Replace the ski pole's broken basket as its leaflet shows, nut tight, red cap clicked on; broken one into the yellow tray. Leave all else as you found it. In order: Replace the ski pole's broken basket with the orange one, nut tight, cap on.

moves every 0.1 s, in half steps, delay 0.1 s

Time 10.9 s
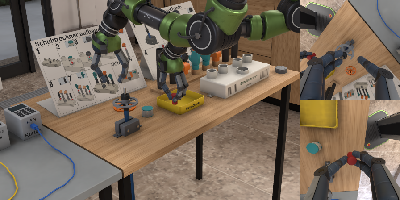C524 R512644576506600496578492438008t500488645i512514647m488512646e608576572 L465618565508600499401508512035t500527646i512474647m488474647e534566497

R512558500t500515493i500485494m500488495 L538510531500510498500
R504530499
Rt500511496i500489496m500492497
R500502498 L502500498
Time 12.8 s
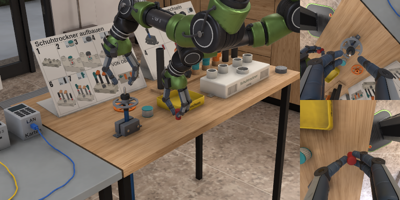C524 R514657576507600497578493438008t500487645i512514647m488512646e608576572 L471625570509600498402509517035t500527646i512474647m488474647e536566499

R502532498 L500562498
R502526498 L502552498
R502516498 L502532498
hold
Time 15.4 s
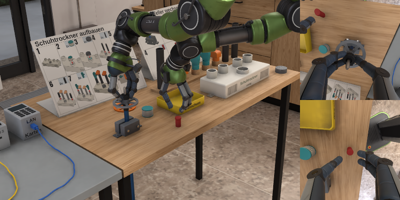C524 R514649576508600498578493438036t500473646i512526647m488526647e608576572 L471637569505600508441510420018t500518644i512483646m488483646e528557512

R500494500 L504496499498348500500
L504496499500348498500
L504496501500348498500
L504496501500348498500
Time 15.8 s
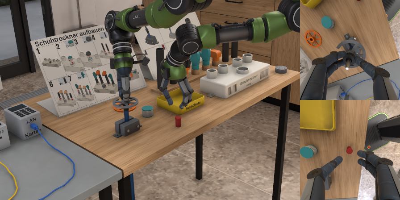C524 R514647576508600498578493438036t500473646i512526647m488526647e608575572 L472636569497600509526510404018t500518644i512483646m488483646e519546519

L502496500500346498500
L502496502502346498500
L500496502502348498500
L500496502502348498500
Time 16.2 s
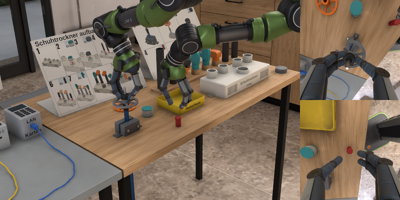C524 R514647576508600498578492438036t500473646i512526647m488526647e608576572 L472636570491600503591510461018t500518644i512483646m488483646e515545517

L500496500504348499500
L500496500504346501500
L498496500504346501500
L498496500504346501500
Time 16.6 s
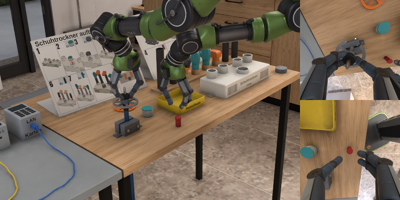C524 R514647576508600498578492438036t500473646i512526647m488526647e608576572 L472636570491599495588510546018t500518644i512483646m488483646e521556506

L498496498504348501500
L498496498504356501500
L498496498504398501500
L500496498504446501500
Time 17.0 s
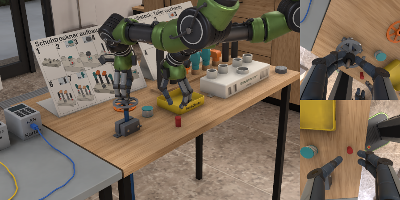C524 R514647576508600498578492438036t500473646i512526647m488526647e608576572 L471636571498599490519510598018t500518644i512483646m488483646e529564498

hold
L502496498502494502500
hold
Lt500466481i500528486m500529485
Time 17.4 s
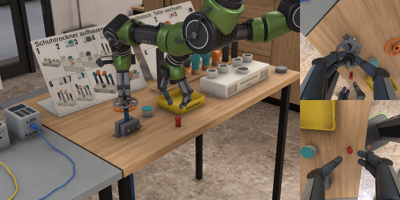C524 R514647576508600498578492438036t500473646i512526647m488526647e608576572 L471636571501600491496509600018t500518644i512483646m488483646e532566497

hold
Lt500482492i500515494m500516494
L503496496500502500500t500500499i500501500m500500501
Lt500501500i500499500m500499500
L502498498500504500500t500502500i500498500m500497500
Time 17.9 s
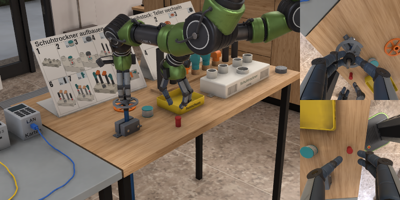C524 R514647576508600498578492438036t500473646i512526647m488526647e608575572 L471636570500600491496509600021t500520644i512482646m488482647e532566497

L502498498500504500500t500502500i500497500m500496500
L502498498500504500500t500505500i500494500m500493500
L502498498500530500500t500506501i500493500
L503500496500576500500t500504501i500495500
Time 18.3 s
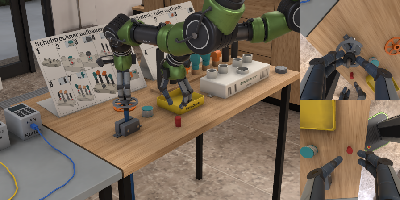C524 R514647576508600498578492438036t500473646i512526647m488526647e608575572 L471636570500600491498509600030t500524645i512477646m488476647e532566497

L503500496500618500500i500498500
L503500496500640500500
L502498498500648500500
L504496499500650498500
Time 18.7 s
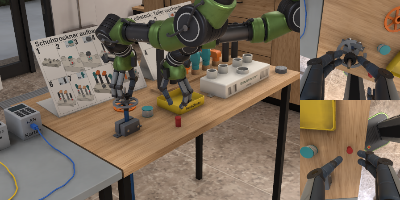C524 R514647576508600498578493438036t500473646i512526647m488526647e608576572 L471636570493600493560510579036t500527645i512474646m488474647e526562500

L506496499498650498500
L505496497498650498500
L505496495498650498500
L503496494498650498500
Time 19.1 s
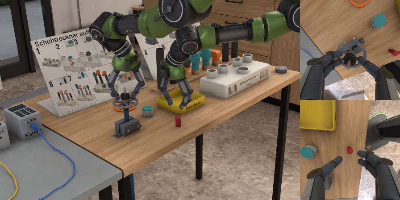C524 R514647576508600498578493438036t500473646i512526647m488526647e608576572 L471636570490599500599510503036t500527645i512474646m488474647e518552510

L503496494496650499500
L503496494496650499500
L501496494496650499500
L501496494498650500500
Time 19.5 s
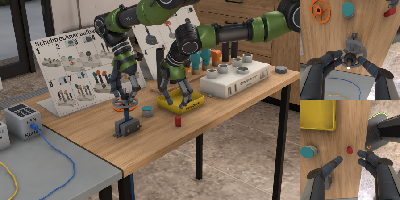C524 R514647576508600498578492438036t500473646i512526647m488526647e608575572 L471636570494600508565510424036t500527645i512474646m488474647e515543519

L501498494498650502500
L499498494497650504500
L499498496499650504500
L498498498499650504500
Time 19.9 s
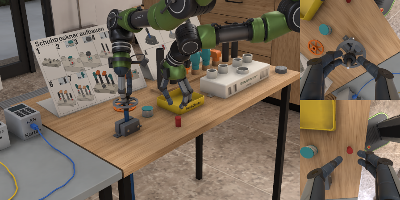C524 R514647576508600498578492438036t500473646i512526647m488526647e608576572 L471636570502600509482510402036t500527645i512474646m488474647e522549518

L498498500500652502500
L498498500499652504500
L498498500499652504500
L500498500501650504500
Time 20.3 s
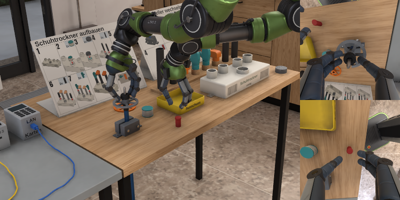C524 R514647576508600498578492438036t500473646i512526647m488526647e608576572 L471636570509599504412510453036t500527645i512474646m488474647e531559509

L498498500501622504500
L498498500501576504500
hold
hold
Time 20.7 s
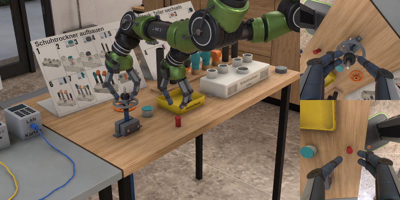C524 R514647576508600498578492438036t500473646i512526647m488526647e608576572 L471636570508600498402509515036t500527645i512474646m488474647e535565501

hold
hold
L502498498502498498500t500496500i500504500m500505500
Lt500495500i500505500
Lt500495500m500505500
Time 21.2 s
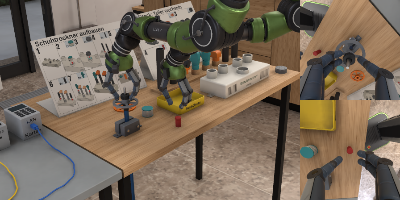C524 R514647576508600498578492438036t500473646i512526647m488526647e608576572 L471636570508600498402508517034t500526645i512475646m488475647e536566500

Lt500495500i500505500m500505500
Lt500495500i500505500m500505500
Lt500499500i500505500m500505500
Lt500499500i500501500m500501500
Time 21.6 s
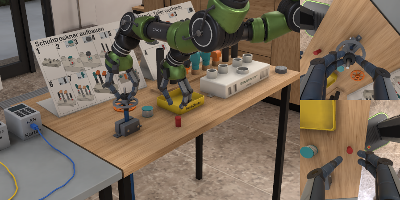C524 R514647576508600498578492438036t500473646i512526647m488526647e608576572 L471636570509600499402509517023t500521646i512480647m488480647e536566500

L502498498t500485494i500510496m500512496
Lt500471485i500521491m500522490
L502498498500494500500t500462477i500529486m500530485
L503496496500452498500t500464478
L505496497500404498500t500465479m500530485
L505496497500368500500
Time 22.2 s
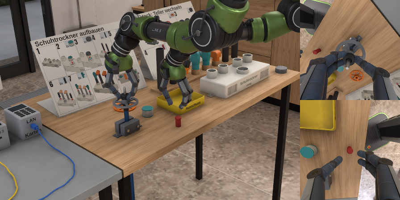C524 R514647576508600498578492438036t500473646i512526647m488526647e608576572 L471636570509600500401509509018t500518644i512483646m488482646e535565501

L505496497500352502500
L505496497500348502500
L504496499498348500500
L504496499498348498500
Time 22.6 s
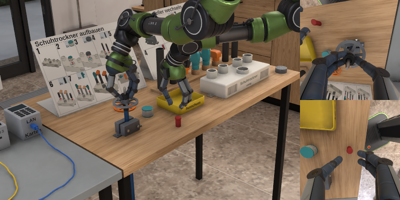C524 R514647576508600498578493438036t500473646i512526647m488526647e608575572 L471636569507599508425510435018t500518644i512483646m488482646e531559509

L504496499498348498500
L504496501498348498500
L504496501498348498500
L504496501498348498500
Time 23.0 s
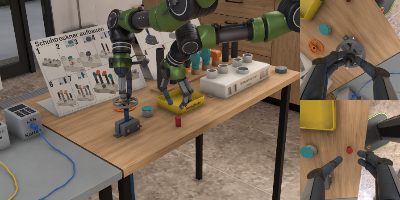C524 R514647576508600498578493438036t500473646i512526647m488526647e608576572 L472636569499599511504511401018t500518644i512483646m488482646e521549518

L504496501498346498500
L502496500501346496500
L502496502501346496500
L500496502502348498500
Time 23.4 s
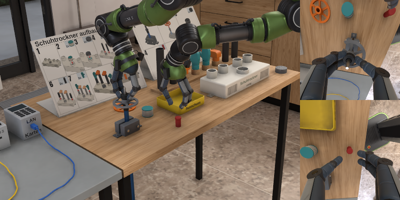C524 R514647576508600498578492438036t500473646i512526647m488526647e608576572 L472636570492600506580510441018t500518644i512484646m488482646e515544518

L500496500502348498500
L500496500502348498500
L500496500502348498500
L498496500502346498500
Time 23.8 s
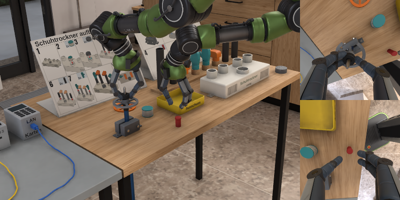C524 R514647576508600498578492438036t500473646i512526647m488526647e608576572 L472636570491600498596510526018t500518644i512484646m488482646e519553509

L498496498502346498500
L498496498504346499500
L500496498504356501500
L500496498504398501500t500466480m500530484
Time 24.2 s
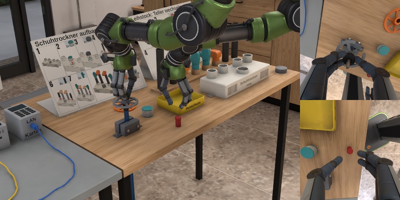C524 R514647576508600498578492438036t500473646i512526647m488526647e608576572 L471636571497600491539509591018t500518644i512484646m488482646e527562500

L502496498504446501500
hold
hold
hold
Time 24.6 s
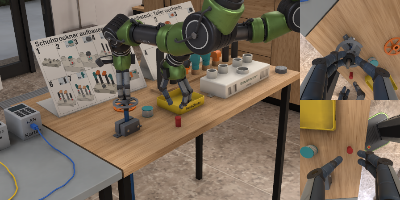C524 R514647576508600498578492438036t500473646i512526647m488526647e608576572 L471636571501600492496508600018t500518644i512484646m488482646e532566497

hold
Lt500482492i500515494m500516493
L503496496500502500500t500501500i500501500m500501500
Lt500501500i500499500m500499500
L502496498500504500500t500502500i500497500m500497500
Lt500502500i500496500m500496500
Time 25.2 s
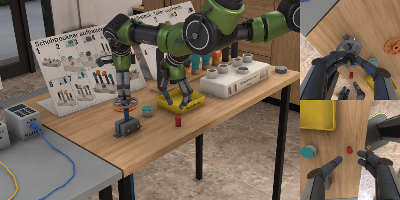C524 R514647576508600498578492438036t500473646i512526647m488526647e608575572 L471636570501600492496508600022t500521645i512482646m488481647e532566496

L502498498500512500500t500505500i500493500m500493500
L505498497500552500500t500506500i500494500m500495500
L505500497500598502500t500504500
L502498498500632502500t500501501
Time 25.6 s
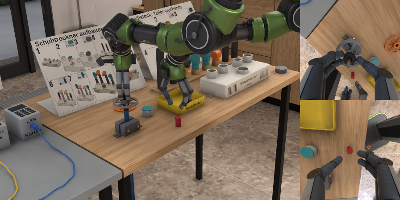C524 R514647576508600498578493438036t500473646i512526647m488526647e608576572 L472636570500600492506508599033t500525645i512476646m488475647e531565497

L504500499500644500500t500500501
L504498499500648498500
L505498497500650498500
L505496497500650498500
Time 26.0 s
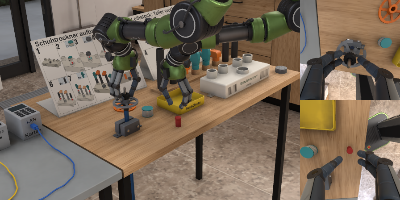C524 R514647576508600498578492438036t500473646i512526647m488526647e608576572 L471636570492600494576510564035t500527646i512474646m488474647e523559503

L505496497500650498500
L505496497498650498500
L503496494498650500500
L503496494498650500500
